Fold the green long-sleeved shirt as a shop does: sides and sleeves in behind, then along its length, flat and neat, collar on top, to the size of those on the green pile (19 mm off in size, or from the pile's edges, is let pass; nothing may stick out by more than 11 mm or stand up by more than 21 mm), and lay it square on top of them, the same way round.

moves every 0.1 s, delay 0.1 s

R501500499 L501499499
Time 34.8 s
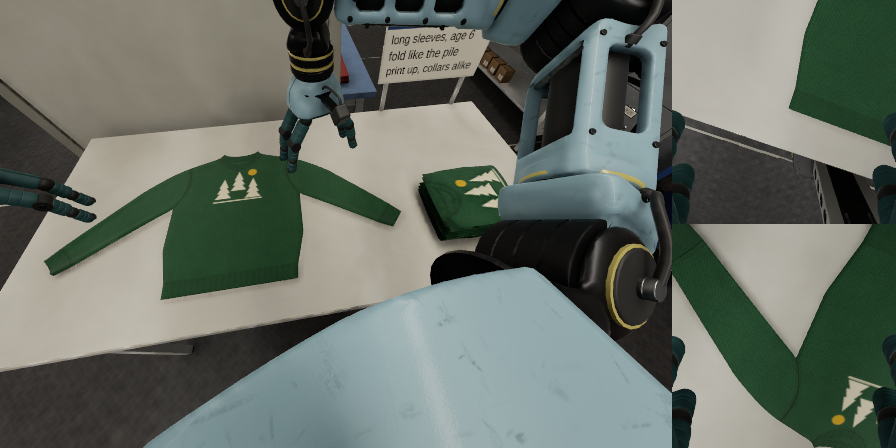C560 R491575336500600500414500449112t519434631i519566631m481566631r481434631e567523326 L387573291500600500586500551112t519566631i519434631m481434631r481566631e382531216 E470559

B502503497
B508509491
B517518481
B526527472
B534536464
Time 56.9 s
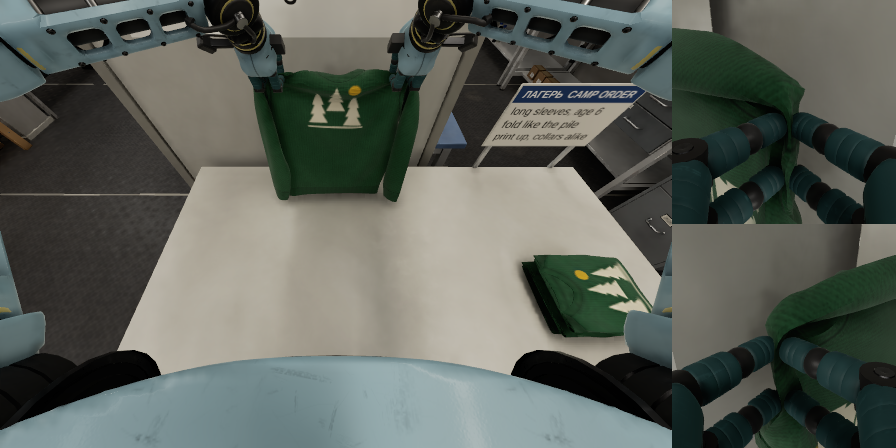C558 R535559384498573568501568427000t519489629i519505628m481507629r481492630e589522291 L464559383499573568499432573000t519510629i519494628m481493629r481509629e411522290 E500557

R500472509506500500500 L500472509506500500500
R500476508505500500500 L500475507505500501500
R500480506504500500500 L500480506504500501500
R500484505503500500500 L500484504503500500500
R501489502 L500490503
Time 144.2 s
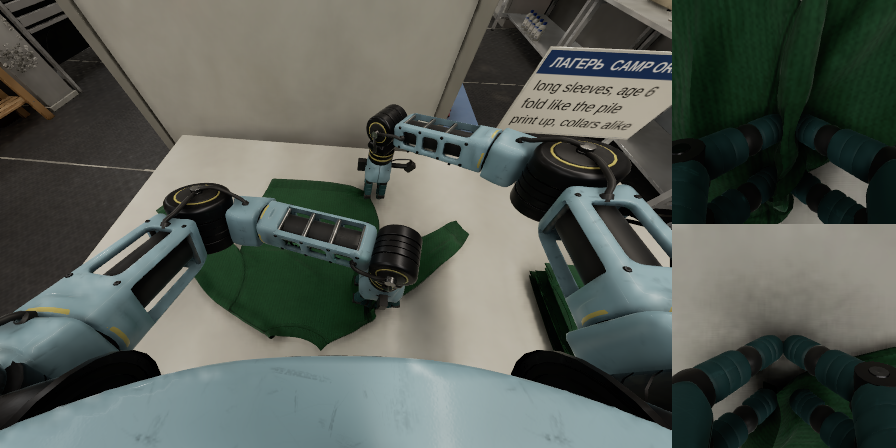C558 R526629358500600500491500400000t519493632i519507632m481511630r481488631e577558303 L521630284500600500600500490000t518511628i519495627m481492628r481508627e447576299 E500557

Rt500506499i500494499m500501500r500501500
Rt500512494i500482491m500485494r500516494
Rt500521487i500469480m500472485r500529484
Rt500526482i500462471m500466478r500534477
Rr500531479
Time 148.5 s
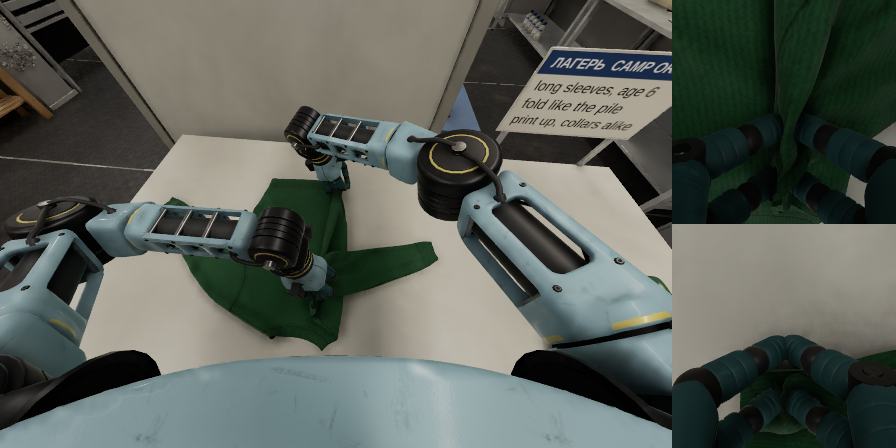C558 R503624361536592517494520402000t519496631i519505632m481508629r481492629e539556302 L489624286517599498598483491000t518510629i519494627m481492628r481508628e404572289 E500557

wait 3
R502500499
R503500499 L502500499
hold
hold
R502499499
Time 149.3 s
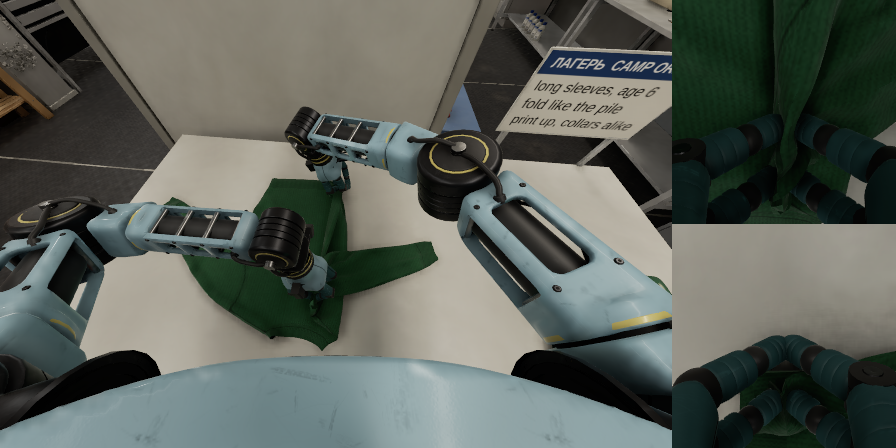C558 R503624362536592517494520402000t519496631i519505632m481508629r481492629e539556302 L489624286517599498598483491000t518510629i519494627m481492628r481508628e404573289 E500557

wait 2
L500501499500500499500
L500503499500500498500
L500505499500500497500
L500506499500500497500
L499504499
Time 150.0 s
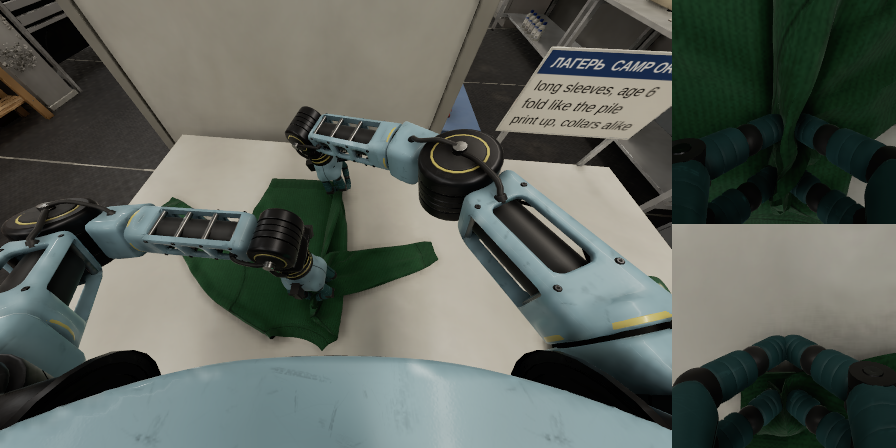C558 R504624362536592517494520402000t519496631i519505632m481508629r481492629e540555302 L489625286519598498598481491000t518510629i519494627m481492628r481508628e403573288 E500557

Li500525484m500527483r500474483
L499500499500500499500t500483491i500523486m500525485r500476485
L499500499t500484492i500522487m500524486r500477486
L498500499t500488495i500515492m500517491r500483491
L498500500t500499500i500499500m500502499r500498499
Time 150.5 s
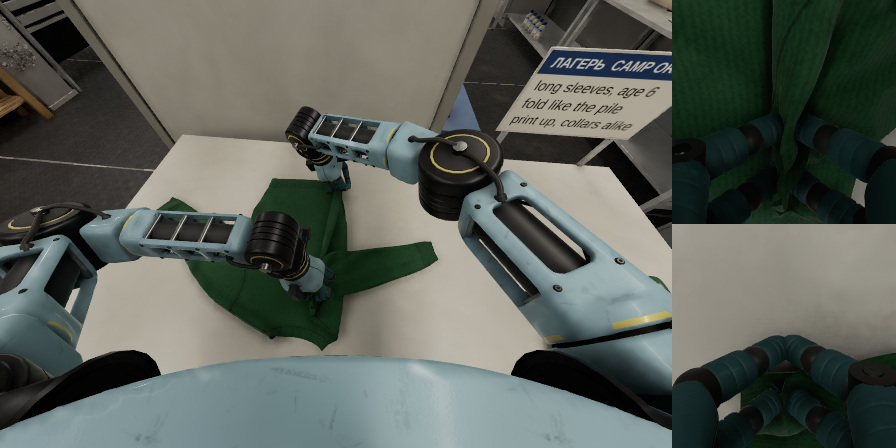C558 R504624362536592517494520402000t519496631i519505632m481508629r481492629e540555302 L489626286521598498597479491000t518510629i519494627m481492628r481508628e401573287 E500557

L498499500t500507502i500489504m500491503r500509503
L498499500t500511502i500484504m500487503r500513503
L497499499t500513502i500483504m500485503r500515503
L497499499t500507501i500490501m500490501r500509501
L497499499t500503500i500495500r500505500
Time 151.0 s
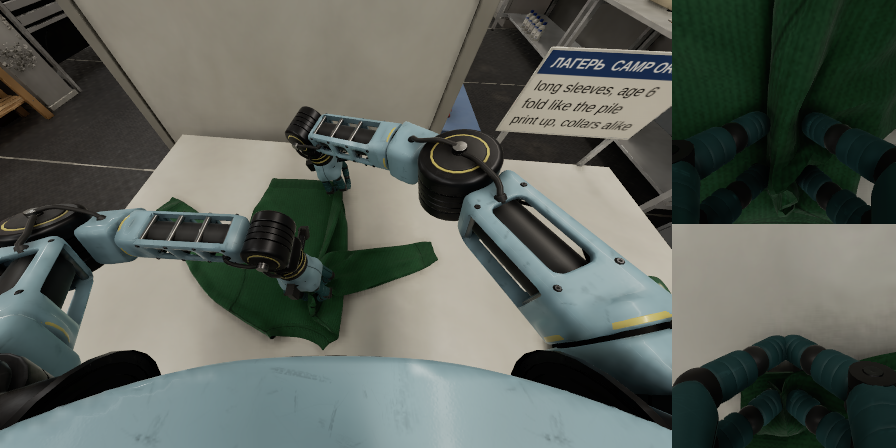C558 R504624362536592517494520402000t519496631i519505632m481508629r481492629e540555302 L488626286521598498597479491022t518520631i519482631m481482631r481518631e400573286 E500557

L497499500t500501500i500498500r500503500
L497496500500500501500m500499500
L497491500500500502500t500502500i500498500m500499500
L496485500500500503500i500499500m500499500
L496480500501500504500i500498500m500498500r500501500
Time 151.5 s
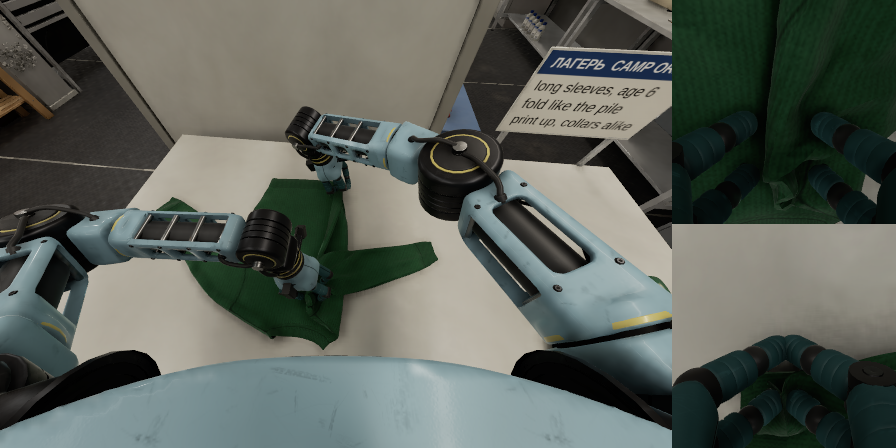C558 R504624362536592517494520402000t519496631i519505632m481508629r481492629e540556302 L486625286520598498597479491031t518523631i519477631m481477631r481524631e399572285 E500557

L496477501501500505500i500499500
L494477501501500506500t500501500i500498500m500498500r500502500
L489479502500500506500i500499500
L484481503500500506500t500502500i500498500m500498500r500502500
L475483505500500507500
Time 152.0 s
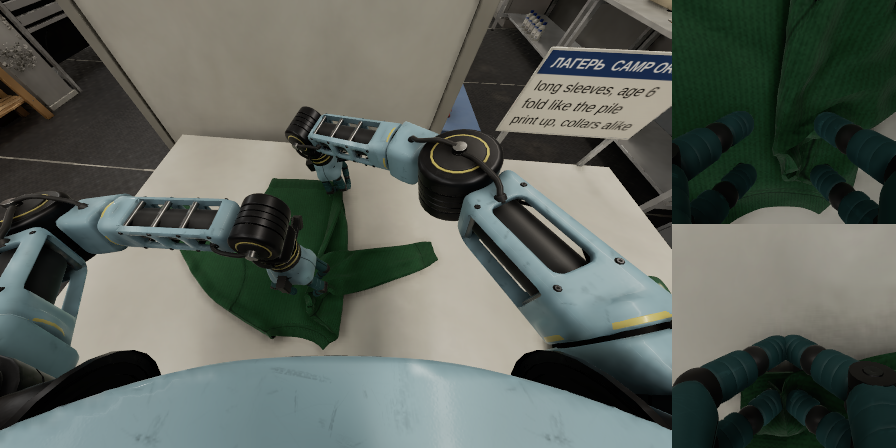C558 R504624362536592517494520402000t519496631i519505632m481508629r481492629e539556302 L483617287514599499599486491035t518525631i519474631m481474631r481525631e400568287 E500557

L468484506501500508500t500502500i500498500m500498500r500502500
L463486507501500508500
L461487507501500508500
L464489506501500507500t500501500r500501500
L469491505500500506500
